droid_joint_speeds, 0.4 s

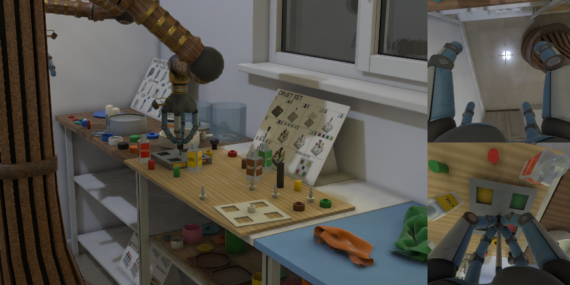R joints 27 49 -104 100 47 -87 25, 502 41 100, 0 0 -100, 58 82 0, 19, tips 0 -19 178, 19 0 178, 0 19 178, -20 0 178. L joints 21 68 101 131 -66 -97 -21, 111 655 310, 0 0 -100, 66 -75 0, 195, tips 0 110 179, 110 0 179, 0 -110 179, -110 0 179. Torso joints 560. Base. Camera -548 -2062 698, 48 84 -25, 87 -49 0

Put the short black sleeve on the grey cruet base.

[0.00, -0.03, -0.02, -0.06, -0.03, 0.05, -0.02, 0.98, 0.000, -0.007, 0.004, 0.010, 0.000, 0.007, 0.000, 0.011, 0.006, -0.009, 0.003, 0.005, 0.00, 0.00, 0.00, 0.00, 0.00, 0.00, 0.00, 0.00, 0.000, 0.000, 0.000, 0.000, 0.000, 0.000, 0.000, 0.000, 0.000, 0.000, 0.000, 0.000, -0.001, 0.000, 0.000, 0.000]
